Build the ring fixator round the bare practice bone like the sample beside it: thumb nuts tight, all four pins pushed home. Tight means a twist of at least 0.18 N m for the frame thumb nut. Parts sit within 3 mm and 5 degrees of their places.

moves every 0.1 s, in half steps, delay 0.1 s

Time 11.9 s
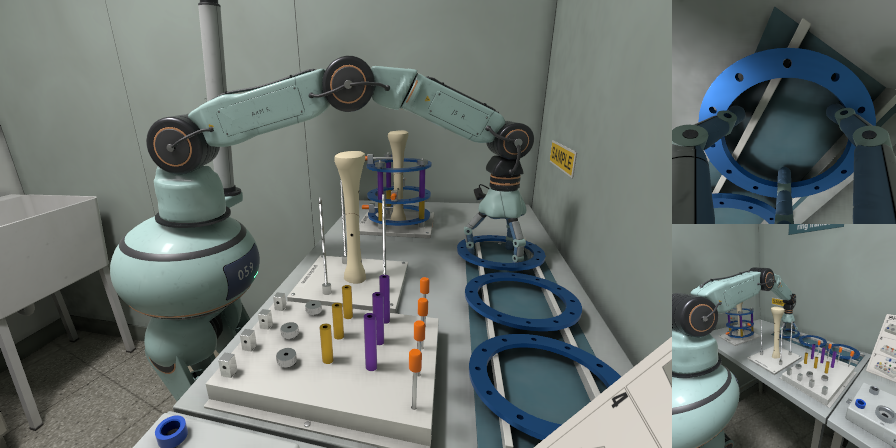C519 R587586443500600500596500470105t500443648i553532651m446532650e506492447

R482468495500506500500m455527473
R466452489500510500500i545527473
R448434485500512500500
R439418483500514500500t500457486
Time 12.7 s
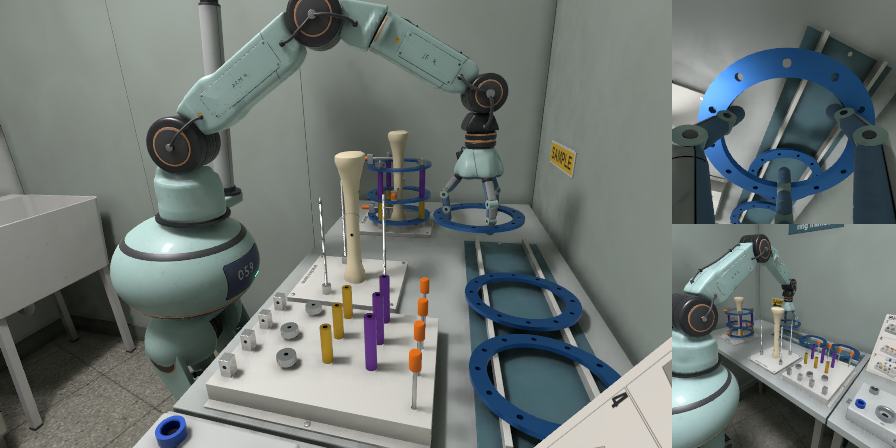C519 R568559437501600500589499454105t500442648i553531651m446531650e487458445

R438408490499516503500i546527473
R438408491501516502500
R437408492501514502500t500458486
R434412491501514502500t500458485
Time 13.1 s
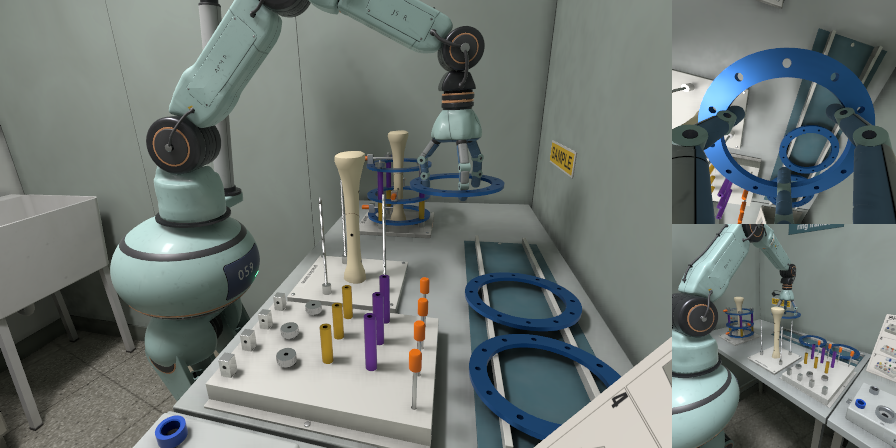C519 R555539435501600500583499444105t500442648i553531651m446531650e472443445

R430416493500514500500
R421426493499514503500
R413434490499512503500t500458486
R406450485501512502500
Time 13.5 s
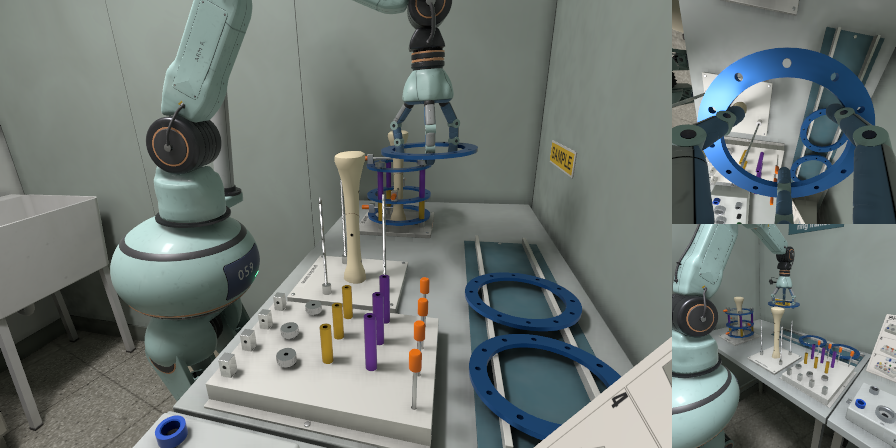C519 R541524433501600500578499437105t500442647i553531651m446531650e458435447

R400466481501512502500
R399484477501512502500
R402496475500512500500i546526473
R417504479498510501500
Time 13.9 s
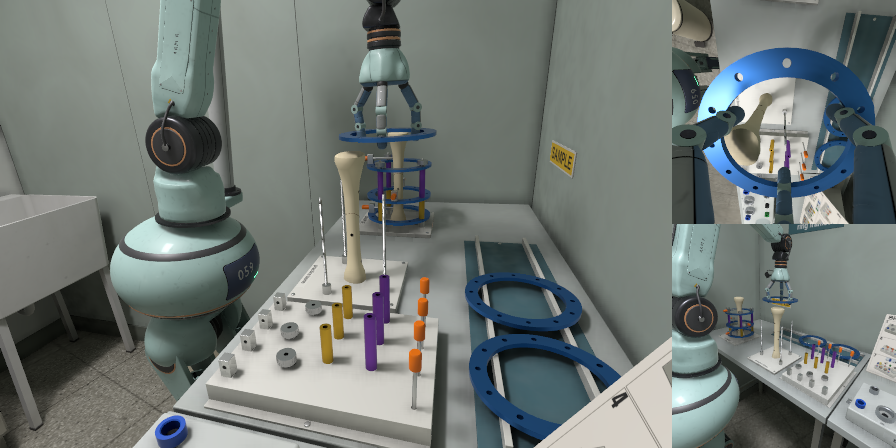C519 R517517429501600500571499430105t500442647i553531651m446531650e434426449

R437508483499506503500
R464512488501504502500m455527473
R481518493
R489540496
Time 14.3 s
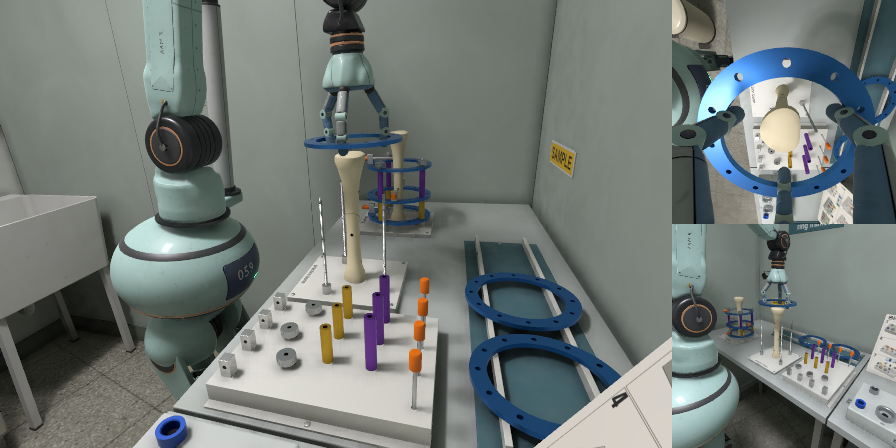C519 R505519425501600500568499426105t500442647i553531651m446531650e428425451

R494560496
R495568498
R495562498
R495548498
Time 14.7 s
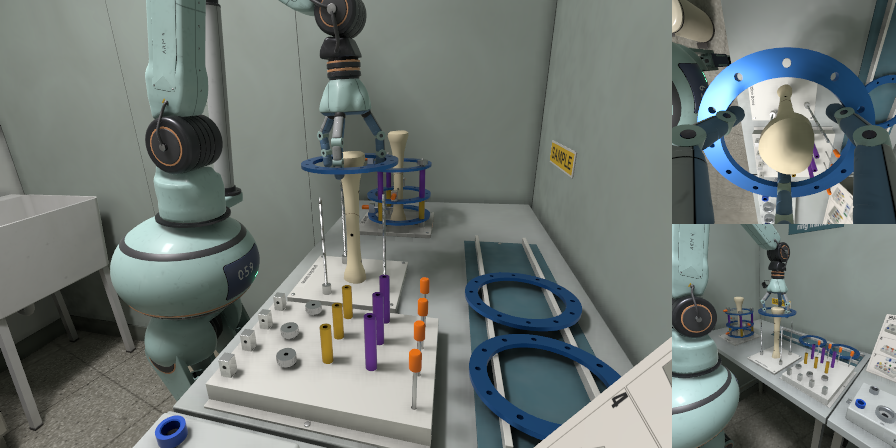C519 R503532425501600500568500426105t500442647i553531651m446531650e433426449

R497528499
R498512501
hold
hold
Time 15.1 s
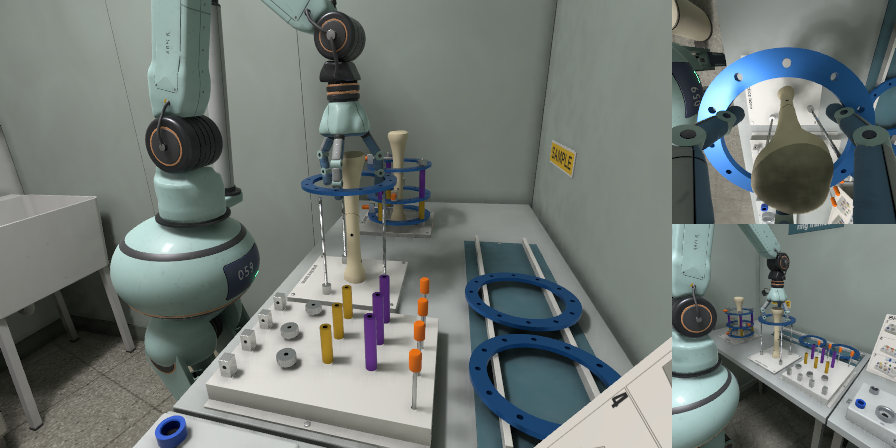C519 R503538425501600500568500426105t500442647i553531651m446531650e435426448

hold
Rm454526473
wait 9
Ri547526473
hold
hold
hold
R498506501i546526472
R496512502
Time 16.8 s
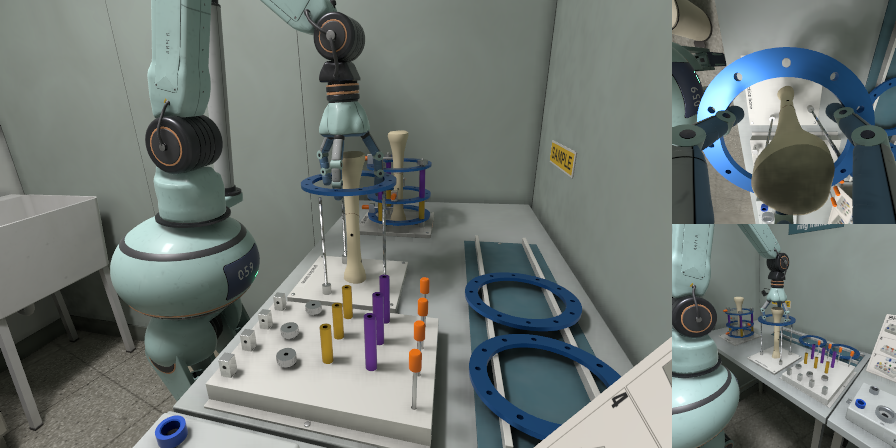C519 R503539425501600500568499426105t500442647i554531651m446531650e435426448

R496512502
R498508501
R500504500
hold
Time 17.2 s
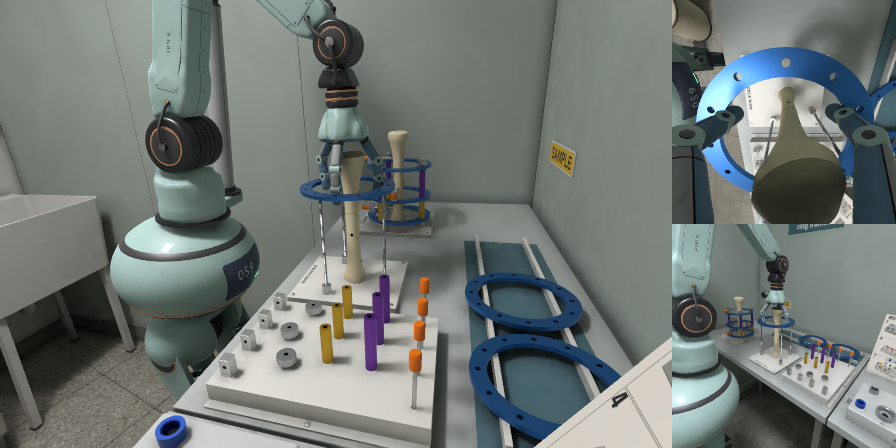C519 R502540425501600500568499426105t500441647i553530651m446530650e436426448

Rm455528473
Rt500478496i526514488m476515489
Rt500497499i506503495m495504495
Rt500500499i501501496m499501496
R500500500500500500500t500499500i506504498m498502498
Rt500514499i487492499m512493499
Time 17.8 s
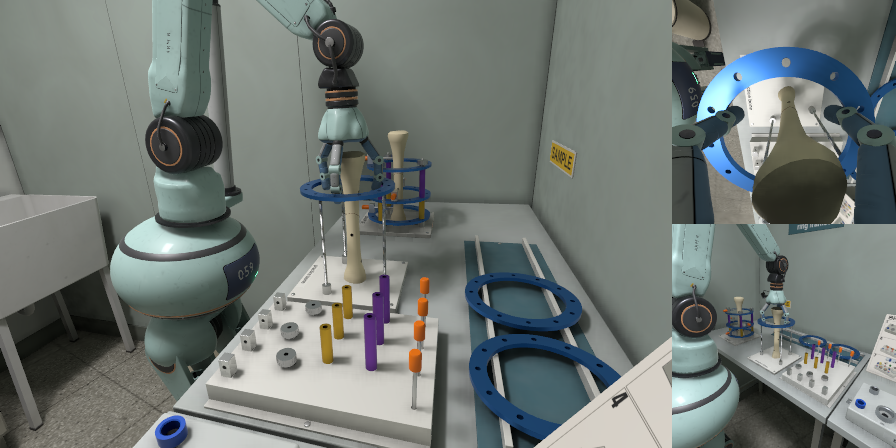C519 R502541425501600500568499427100t500443647i550529647m449529647e436426448

Rt500527497i470482495m529483496
Rt500532494i461477490m537478491
Rt500489501i508505500m492504500
Rt500476502i524514502m478513502
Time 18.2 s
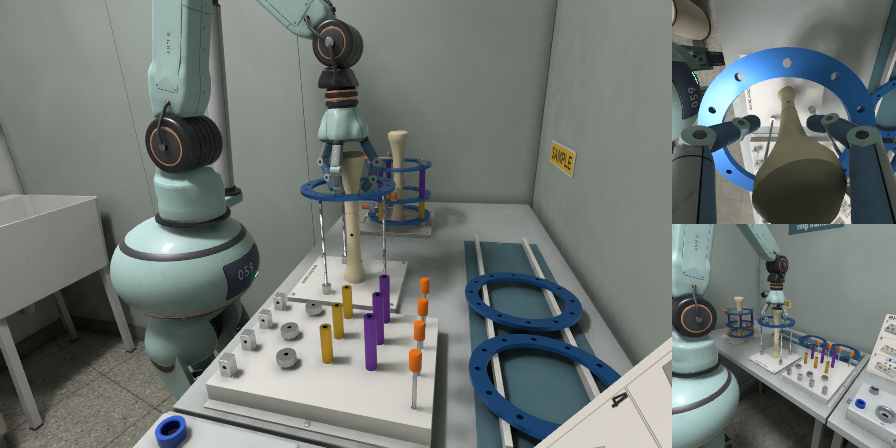C519 R502540425501600500568499427047t500467644i526515644m473516644e436426448

R499500498i528517502m474515503
Rt500491500i512507500
Ri503502500
hold
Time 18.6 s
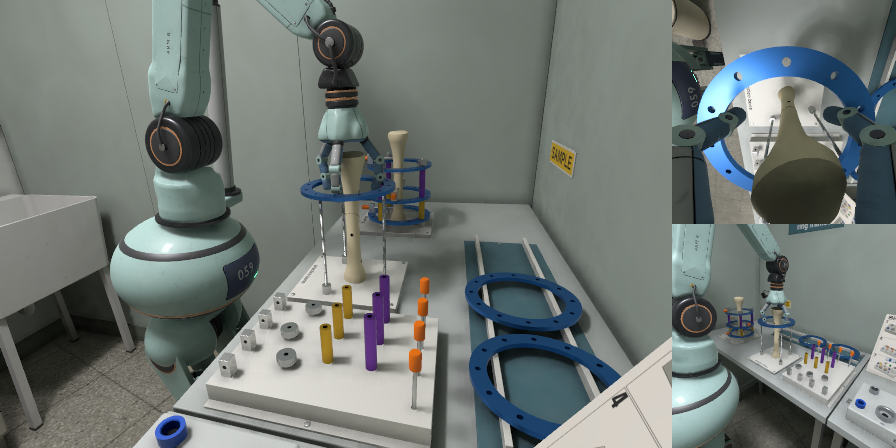C519 R502541425501600500568499426097t500444646i551529647m452528647e436427448

hold
R500502500
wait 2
R502486499i499500500
R504470498
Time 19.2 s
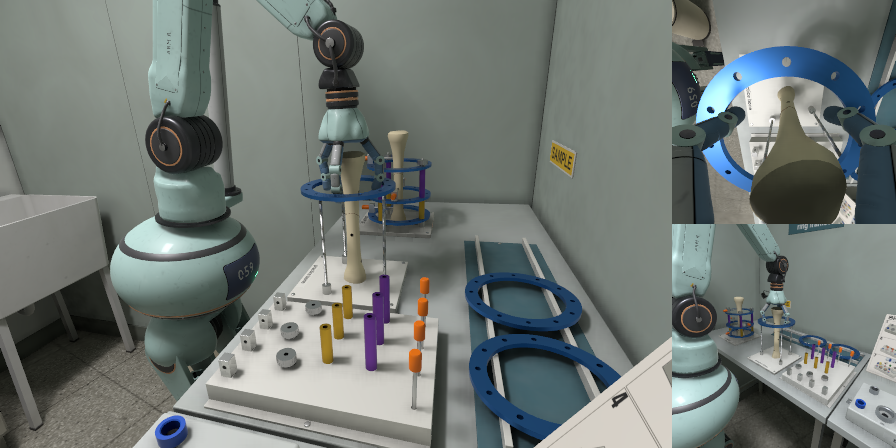C519 R503540425501600500568499427098t500443647i550529647m451528646e435426448

R505450497
R505440497
R506438499
R505444502t500505500i495497500m506497500
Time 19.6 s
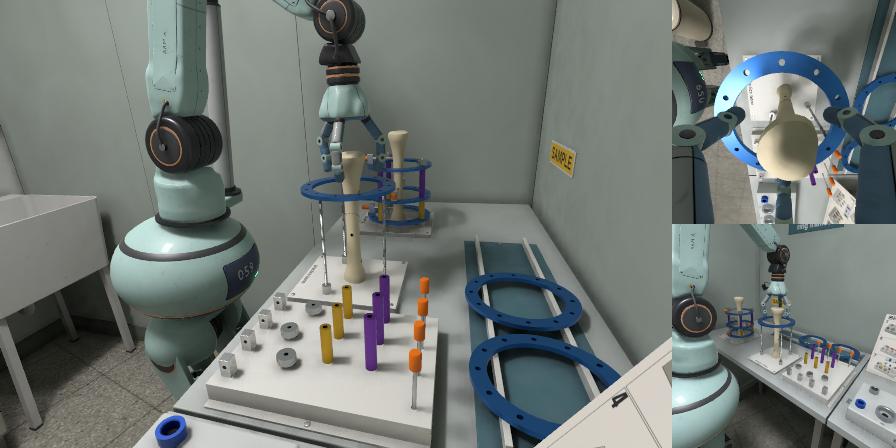C519 R504528424501600500568499426098t500443647i549529647m451528646e430425450

R506462504499502503500t500512500i490494500m511494500
R510482502498506505500i490494500m511494500
R520494504497518512500t500509500i490494500m511494500
R531498505493532519500t500511500i490494500m510494500
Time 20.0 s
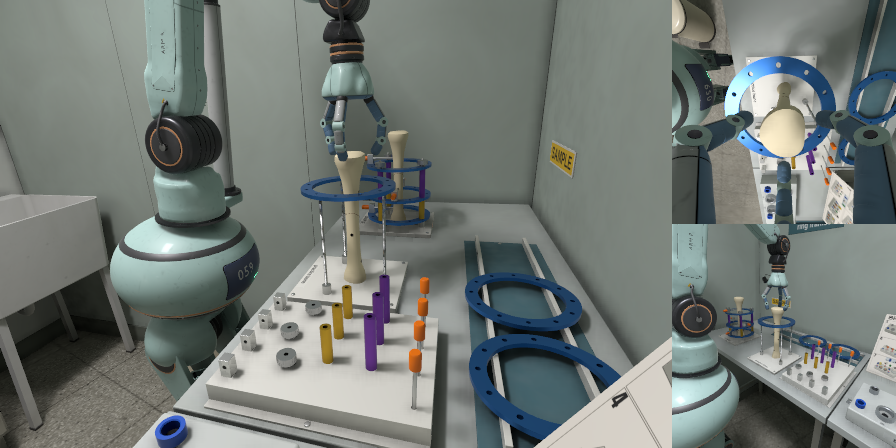C519 R506522425497600498563501422074t500455647i539523647m462522646e432426450

R542502509488542526500t500503500i496497500m504498500
R550502512482546528500t500514496i483490495m517490495
R554506512480548527500t500503499i497498499m503498499
R554512512477548526500t500506499i494496499m506496499
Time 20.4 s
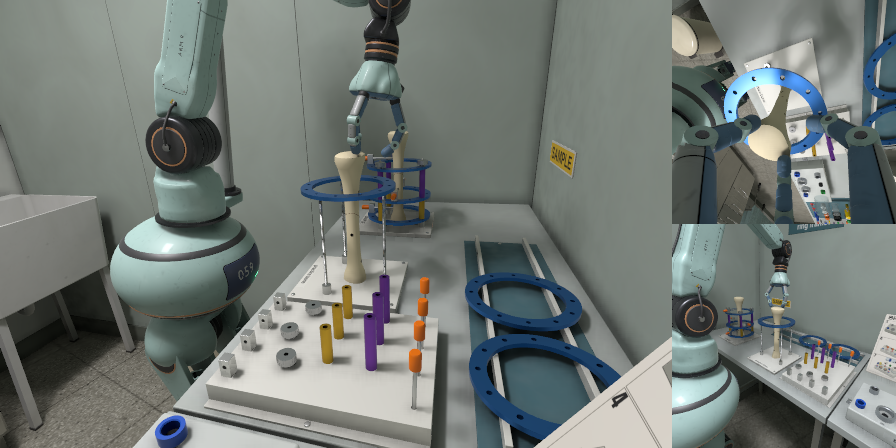C519 R516522427475596491533500406046t500467645i526515644m474515644e451431447

R548520513478542524500t500505500i496498500m504498500
R540528514476538520500t500499502i502502502m497502502
R535536514474538519500m495503502
R532542516473538517500t500496501
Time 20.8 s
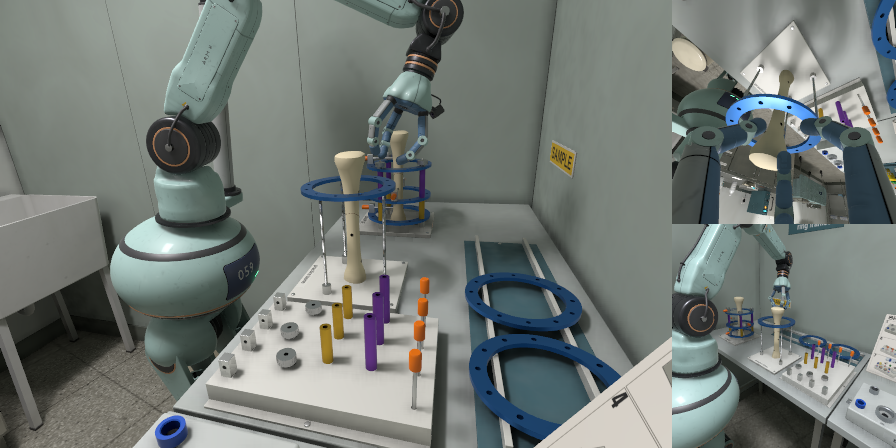C519 R524528430456588485504485401049t500466647i528517646m472516646e471442447

R527538514477530513500
R519532511483522510500i501500500
R504524505489512505500
R493522499496506502500
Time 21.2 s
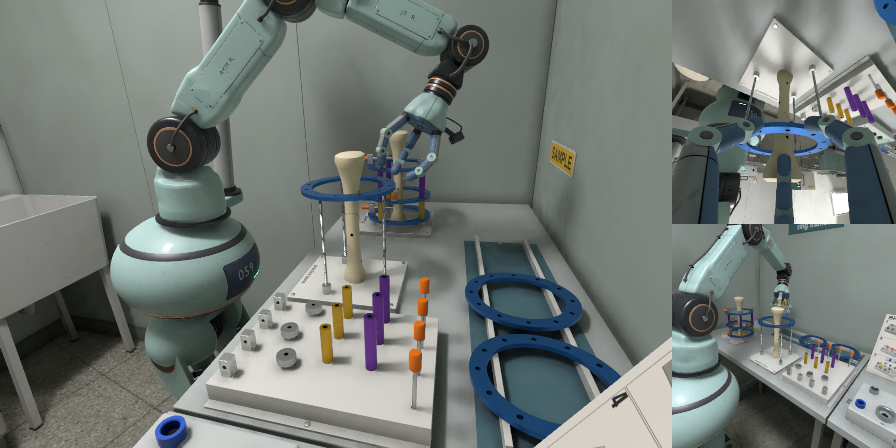C519 R528535432446582482488472405054t500465646i530517647m470518647e481451448

R482528495
R476536491500500500500
R479532492
R485522496
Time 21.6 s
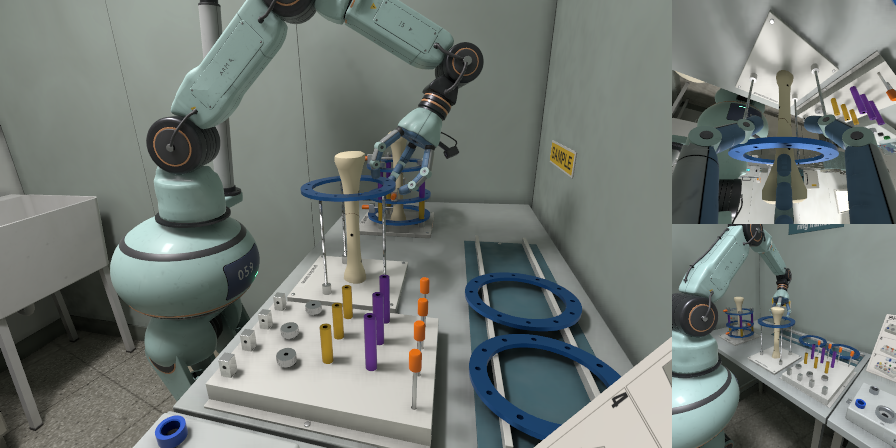C519 R524541431446582482487471405054t500465646i530517647m470518647e481451448

hold
R497502499
hold
hold
hold
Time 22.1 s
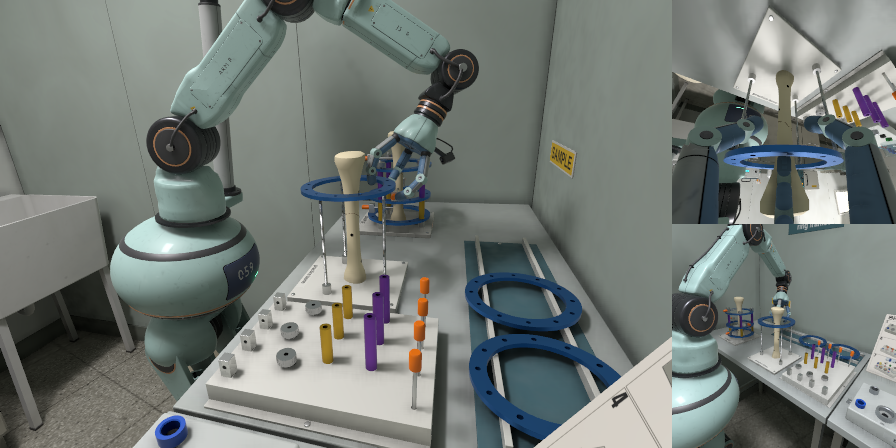C519 R523543431446582482487471405054t500465646i530517647m470518647e481450447

R500498496500506500500t500512500i489494500m510494500
R498498490500512500500
R497498488500512500500t500512500i490494500m511494500
R498496492500510500500t500503499i495497498m505497498
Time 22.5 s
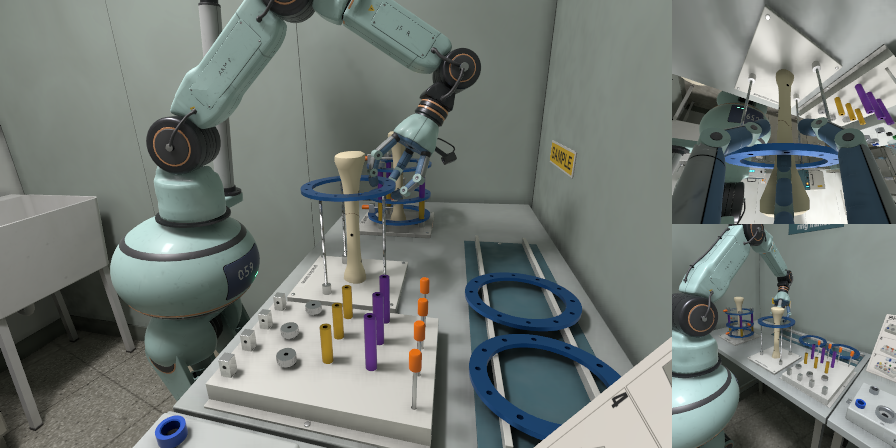C519 R522542429445582486481471406032t500477647i520512647m479512647e481451446

R500498496500506500500t500502500i498498500m503498500
Rt500503499i496497498m504498498
R503500501t500501501i500500501m501500501
Rt500502499i496498499m503498499
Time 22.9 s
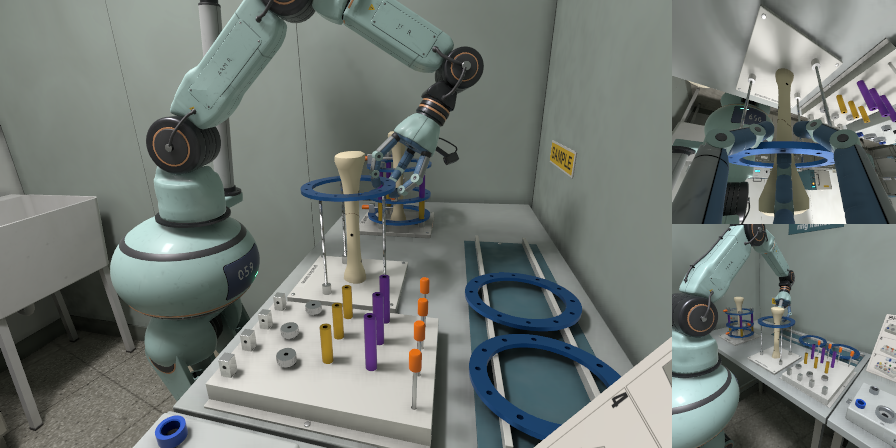C519 R523542429444582487479471407024t500480646i517510646m483510646e481451445

R505500502t500499501i501501501m499500501
R507500501
R509500500
R510500502
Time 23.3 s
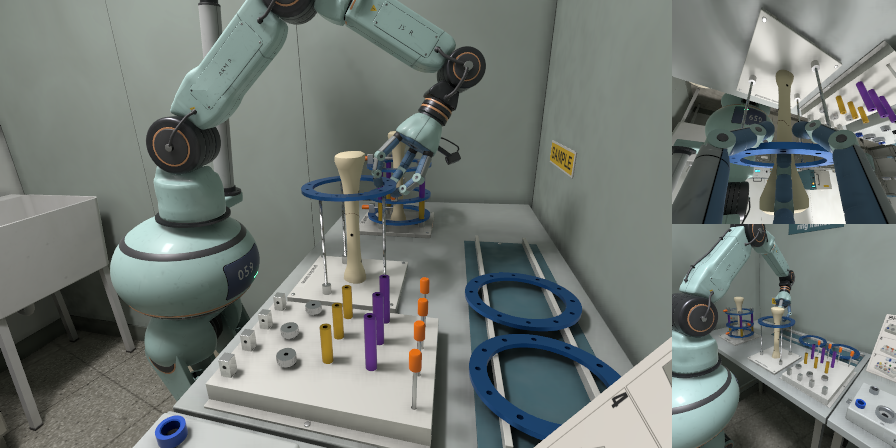C519 R524542429444582487479471407026t500479647i517510647m482510647e482452445

R508500503
hold
R502500499
Rt500501499
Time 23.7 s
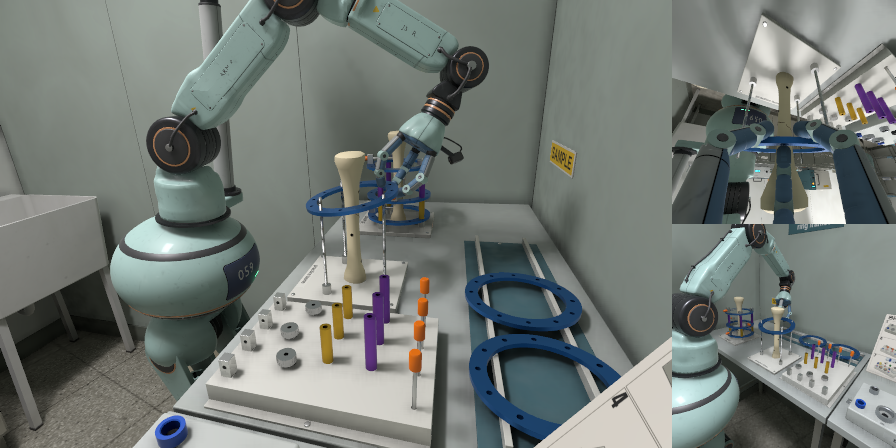C519 R525542429444582487479471407027t500478647i518510647m482510647e483453445

R500500500
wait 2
R500512500t500502500
R500528500
R500546500
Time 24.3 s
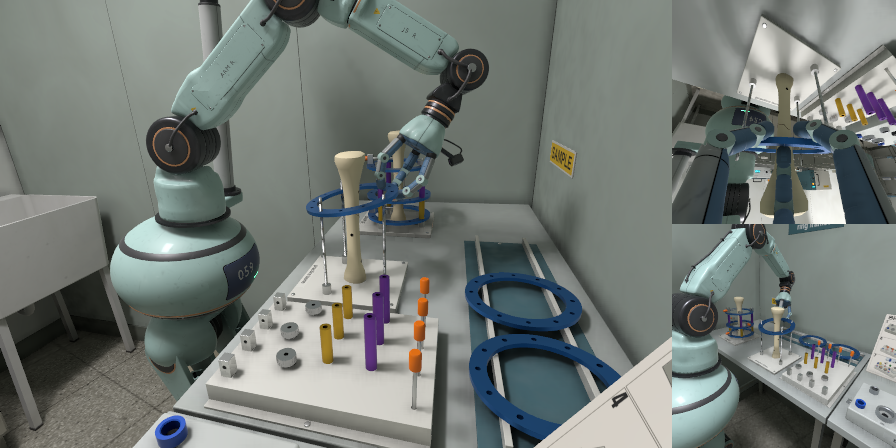C519 R525544429444582487479471407026t500479647i518510647m481511647e483453445

R500560500
R500570500
R502570499t500500499
R500570500t500499500
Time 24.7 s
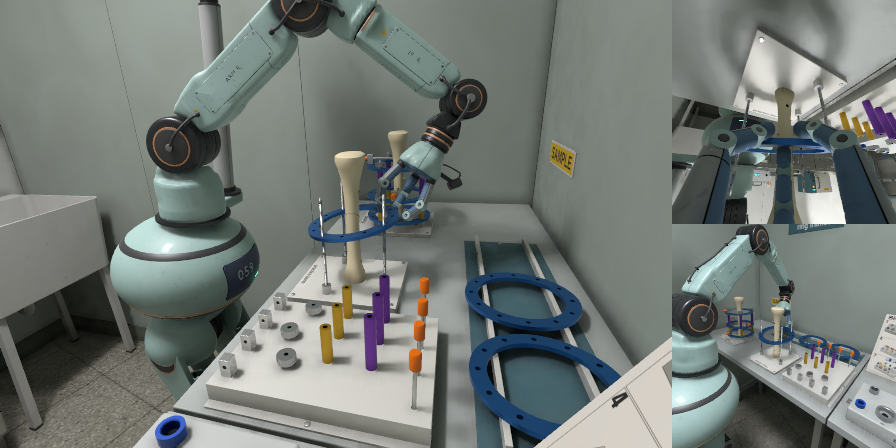C519 R525557429444582487479471407026t500480647i518510647m481511647e487458445

R500570500
R500570500
R500570500
R500566500
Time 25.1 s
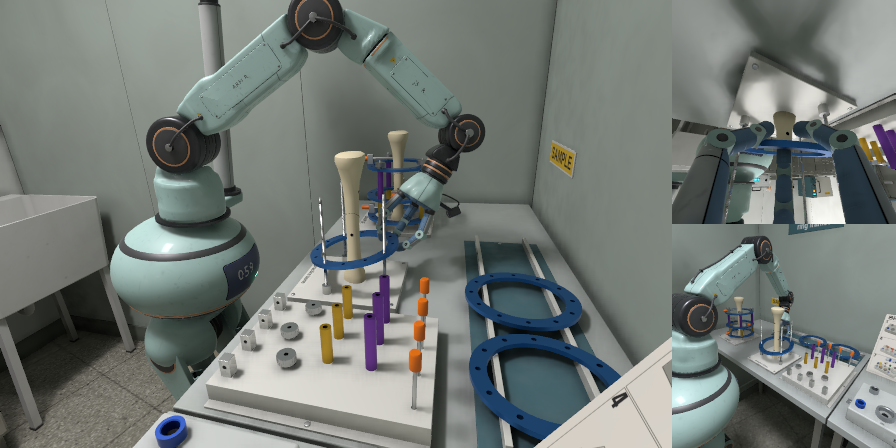C519 R525575429444582487479471407027t500479647i518510647m481511647e494468444

R500558500
R500544500
R500526500
R500510500
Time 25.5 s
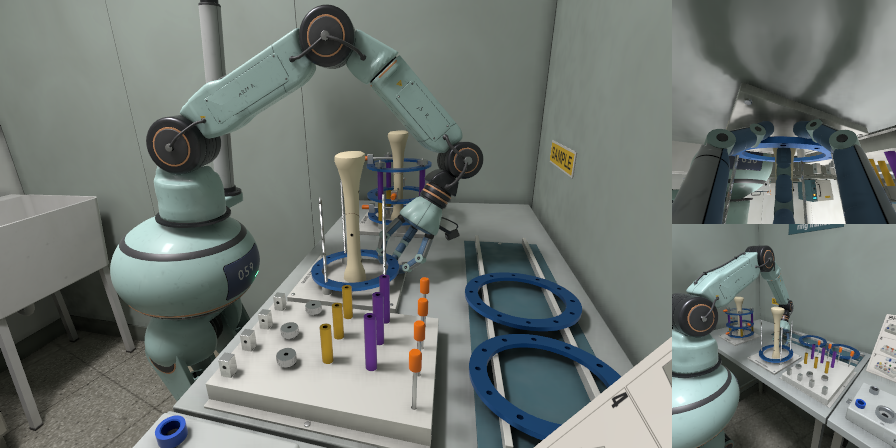C519 R525585429444582487479471407027t500478647i518510647m481511647e498474443

hold
R500502500t500501500
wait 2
R500500500
Rm501500499
hold
Rt500499500m502499499
Rt500491500i507504500m494503500
Rt500489500m493504500
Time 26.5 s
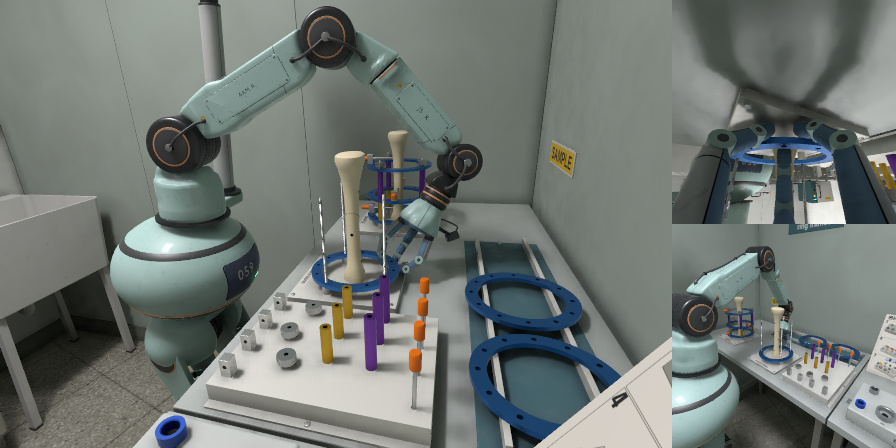C519 R525585429444582487479471407026t500480647i518510647m481511646e498474444

Rt500488500m493504500
Rt500491500i505503500m497502500
R503498501t500492501i504502500
R510488502t500492501i503501500
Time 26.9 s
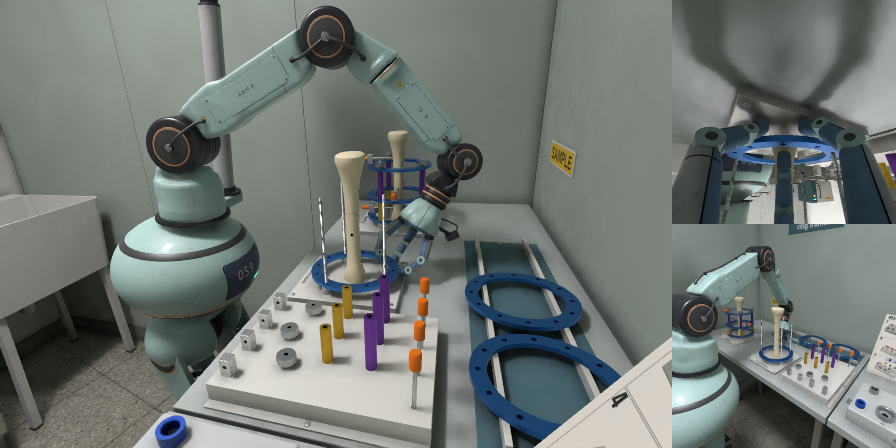C519 R525585429444582487479471407042t500470645i524514646m475515646e498473444

R519478502t500501501i495497499m504497499
R524470504t500505500
R525464501t500501500i499499500m501499500
R530458493t500504501i498499501m502499501
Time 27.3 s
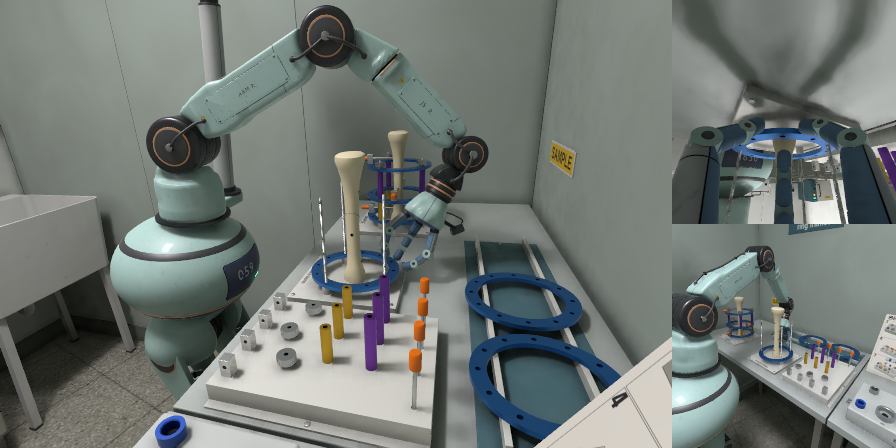C519 R529579430444582487479471407038t500470646i522513646m478513646e498473444

R539450484
R551434481t500504500
R556426482i499499500m501499500
R548436489t500504499i495497498m505497498
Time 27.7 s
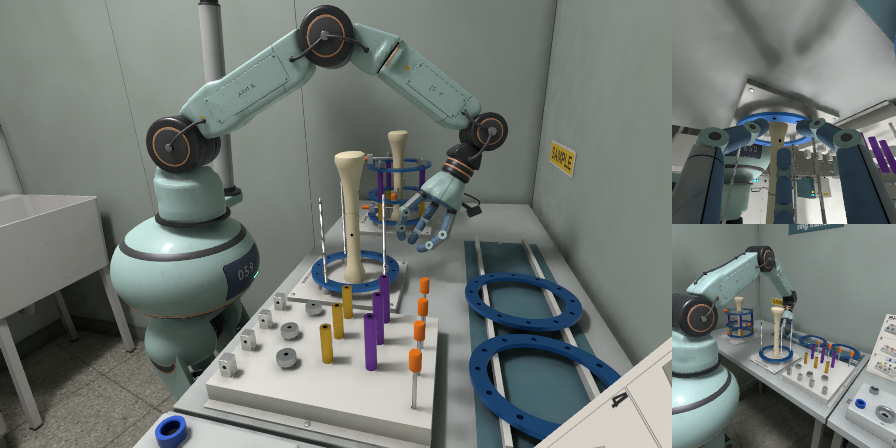C519 R539566427445582487479471407035t500472647i521512647m479512647e498474443

R538450491t500501500i499499499m502499499
R526464494t500503499i496498498m504498498
R514480496t500501500i502501501m498501501
R504492498
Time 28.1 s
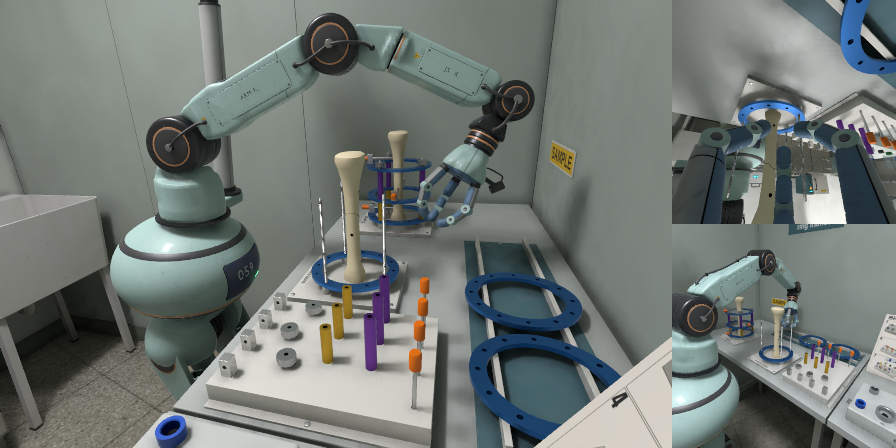C519 R546556425444582487479471407028t500475646i518510645m482510645e500477443

hold
R500500500
hold
B500499500
B499495500
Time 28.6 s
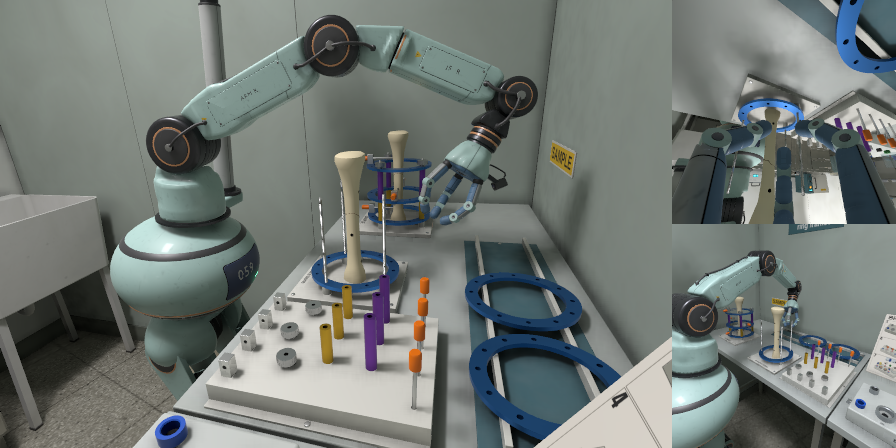C519 R546556425444582487479471407031t500476646i520512647m480511647e500477443

B499489500
B498482500
B498476500
B497471500
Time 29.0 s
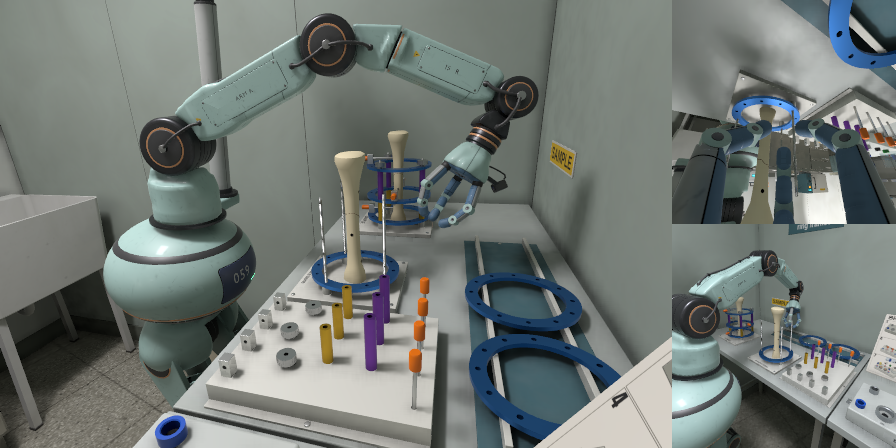C519 R544556419444582487479471407031t500476646i520512647m480511647e497477436

B497468500
B496467500
B496466500
B497466500
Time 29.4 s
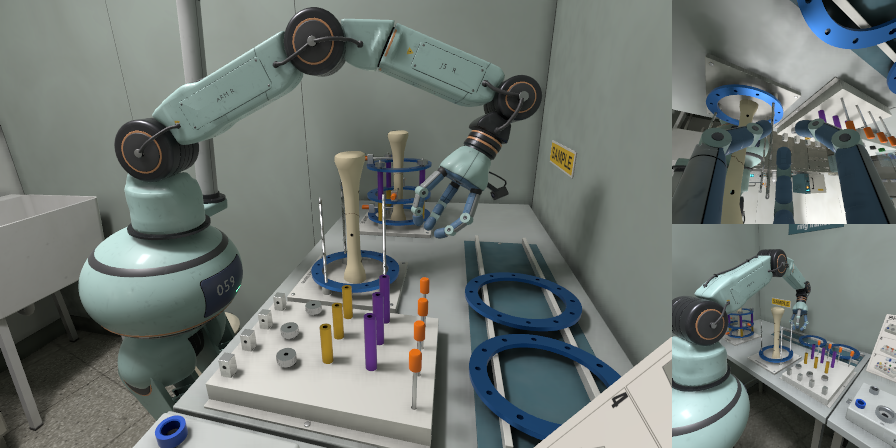C519 R538556405444582487479471407031t500476646i520512647m480511647e491477423

B497468500
B497472500
B497476500
B498481500
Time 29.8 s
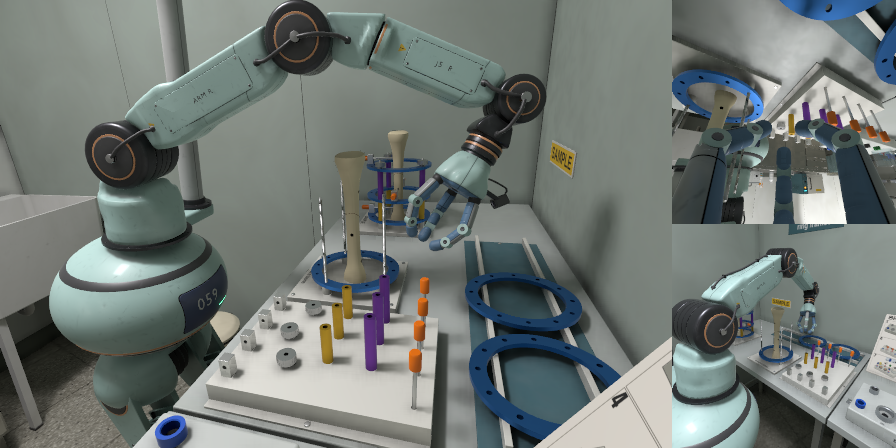C519 R533556393444582487479471407031t500476646i520512647m480511647e486477411

B499487500
hold
hold
hold
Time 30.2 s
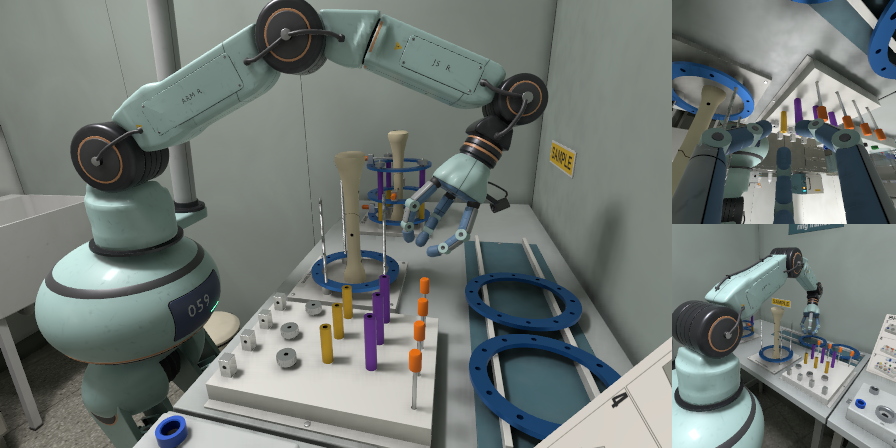C519 R532556390444582487479471407031t500476646i520512647m480511647e485477408

hold
hold
hold
hold
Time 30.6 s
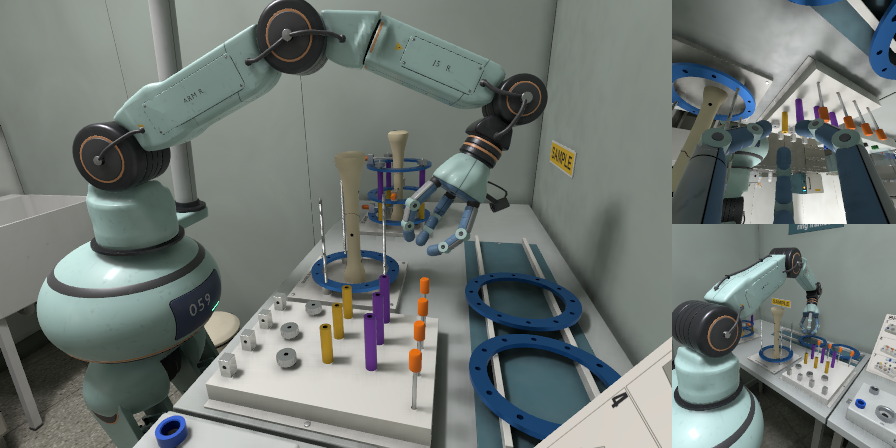C519 R532556390444582487479471407031t500476646i520512647m480511647e485477408

R487502500
R472504498501500497500
R449506495501500493500
R424508494501500488500
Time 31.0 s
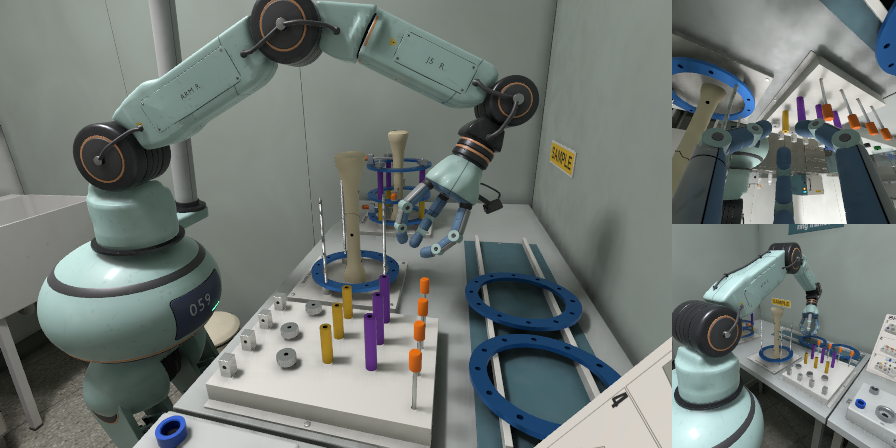C519 R526557390446583488478472406031t500476646i520512647m480511647e481470408

R409510494502500486500
R403514495501500484500
R399520497502500481500
R401524500504500480500
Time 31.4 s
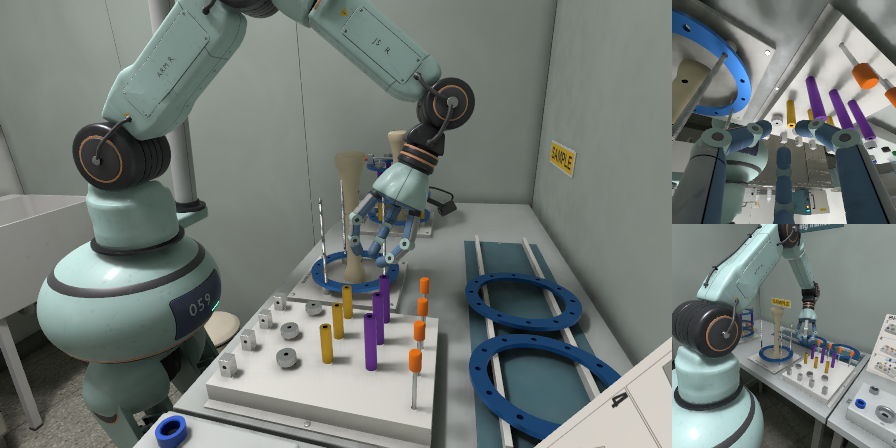C519 R505561388457590488475476406031t500476646i520512647m480512647e465451407

R402528504504500480500
R406530507503500479500
R405532510504500476500
R409532510504500476500
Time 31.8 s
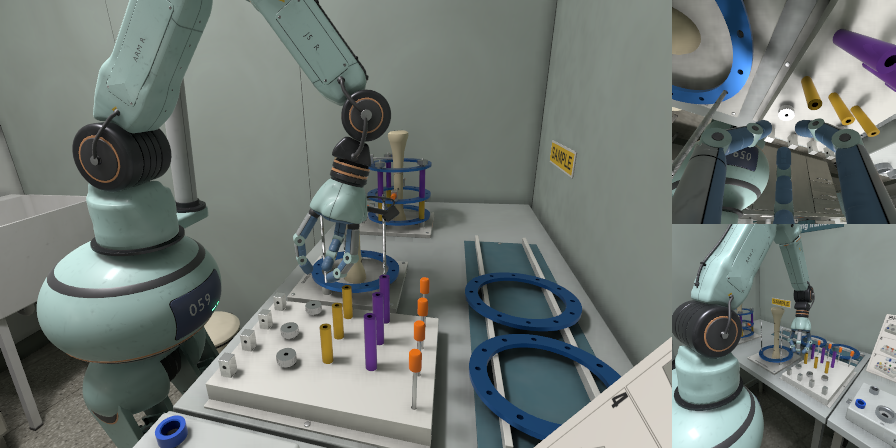C519 R485568390473596491472483405031t500476646i520512647m480512647e450439407

R423528510503498479500
R437522508502498481500
R458514504503500488500
R475508503501500493500
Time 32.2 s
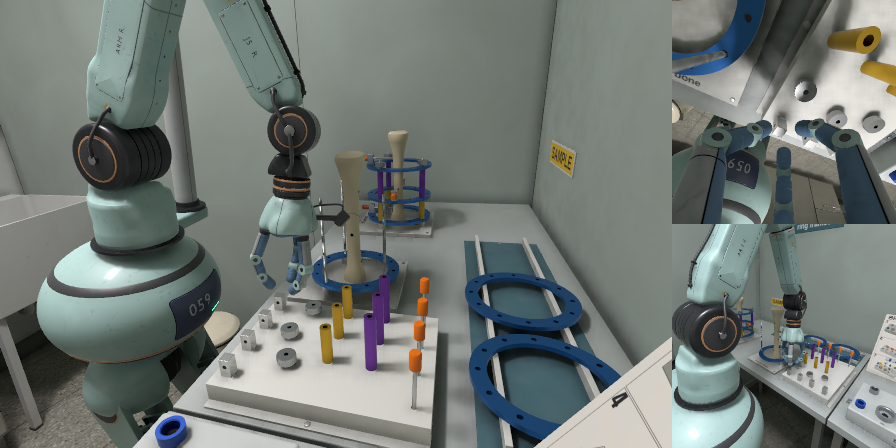C519 R471573391487599493471489405031t500476646i520512647m480512647e441434408

R489504501501500497500
hold
R500500500
hold
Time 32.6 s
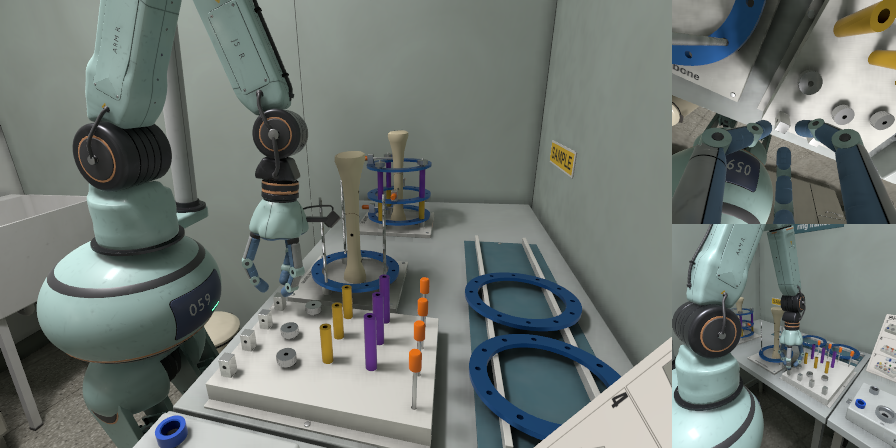C519 R470573391488599493471490405031t500476646i520512647m480512647e440434407

hold
R500516500500502500500
R500530500
R500530500
R500524500
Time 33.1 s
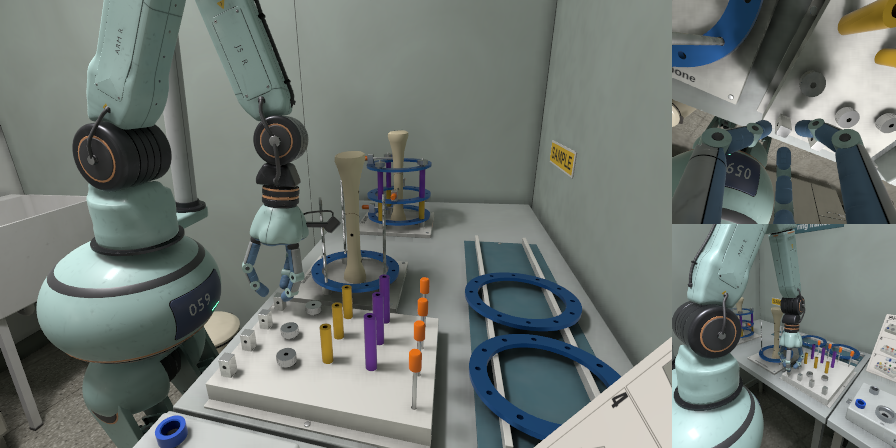C519 R470577391488599494470490405031t500476646i520512647m480512647e445436406

R499514503
hold
R500500500
Rt500505500i495497500m505497500
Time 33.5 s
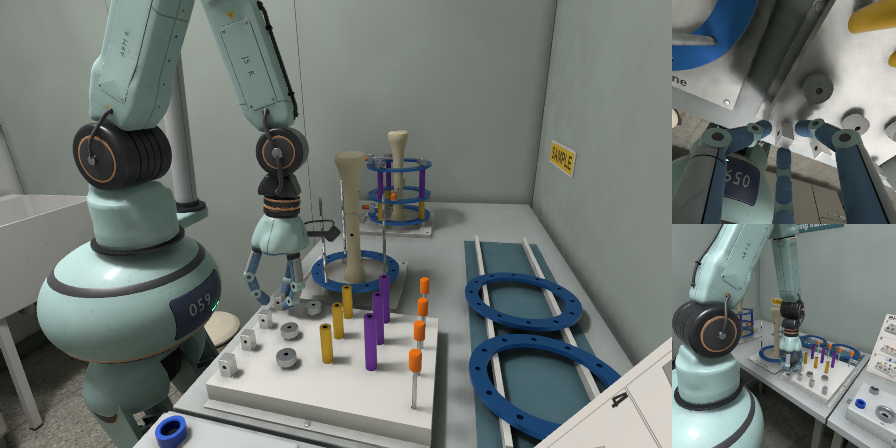C519 R470580392488599494470490405031t500476646i520512647m480512647e446437405

Rt500511500i491495500m510495500
Rt500511500i495497500m507496500
Rt500504500i495497499m505497499
hold
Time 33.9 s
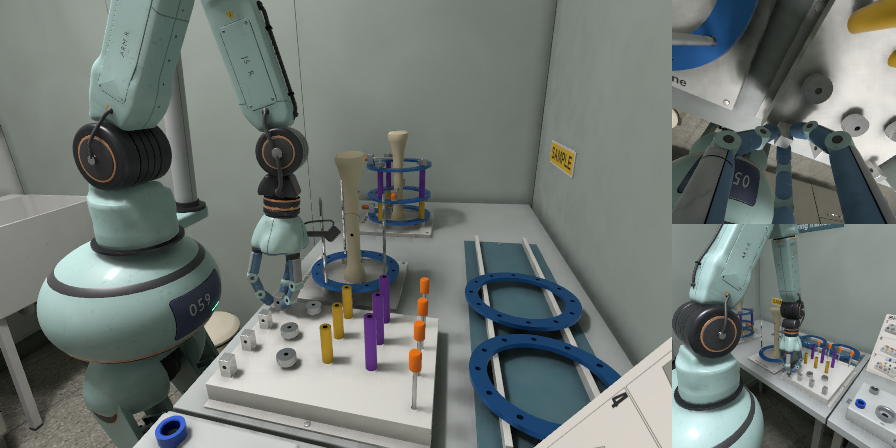C519 R470580392488599494470490405017t500485647i515509647m485508647e446437405

Rt500503498i491495496m508496496
Rt500508496i487493493m513493493
Rt500511495i485492492m515492492
Rt500510495m515493492
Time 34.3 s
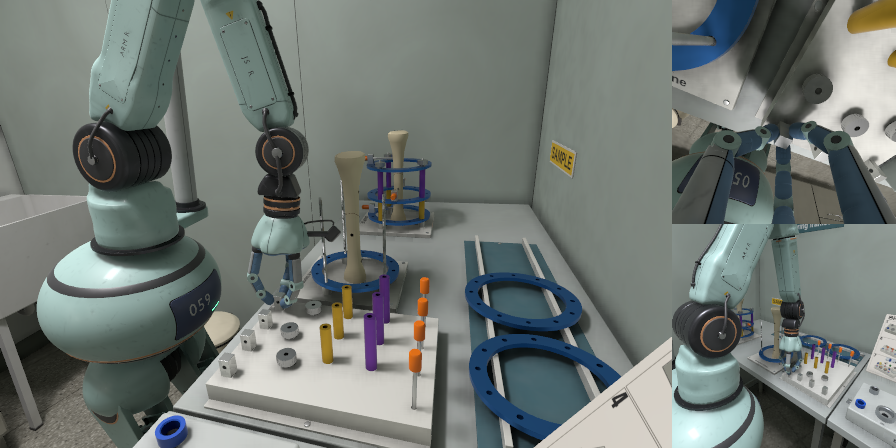C519 R470580392488599494470490405014t500486646i514507647m487507646e446437405

hold
Rt500508496
Ri485494492m515494492
hold
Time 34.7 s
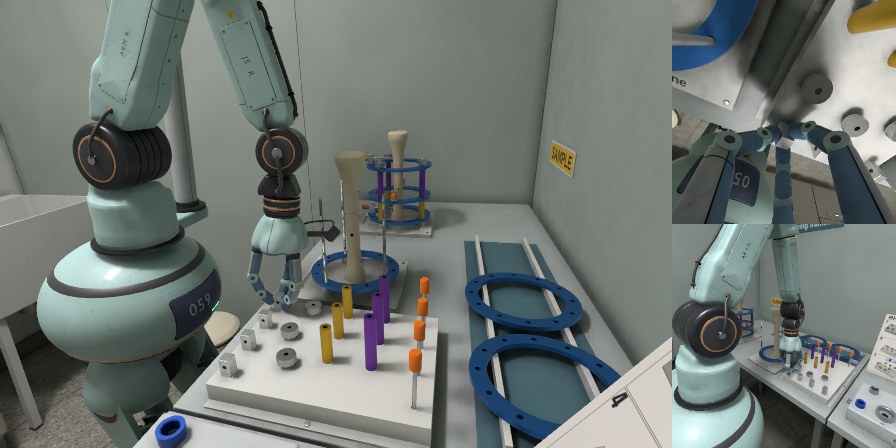C519 R470580392488599493470490405012t500487645i514506646m487506646e446437405

R500498500
R500484500
R500466500500498500500
R499438503501478497500
R501416506501456493500
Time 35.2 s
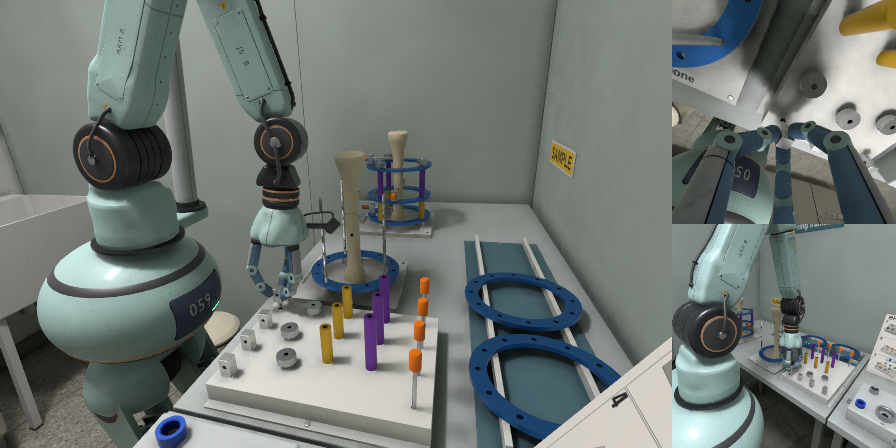C519 R470572392490599493476491403012t500487645i514506646m487506646e438433408

R501404517501444493500
R504406531502440495500
R509422551501440497500t500507497i484495492m516495492
R513444569499440498500
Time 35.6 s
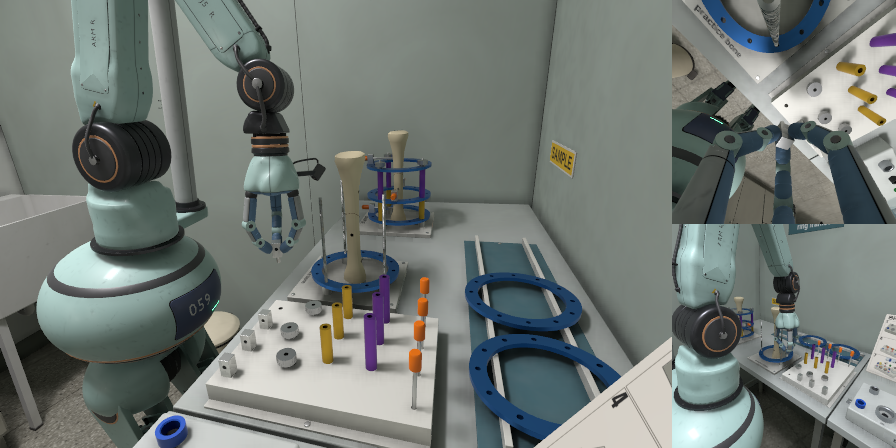C519 R471552399498600490520491402012t500487645i514506646m487506646e416425416

R516476581497440499500
R520504585498440501500
R529534579499440503500
R534556572499438503500
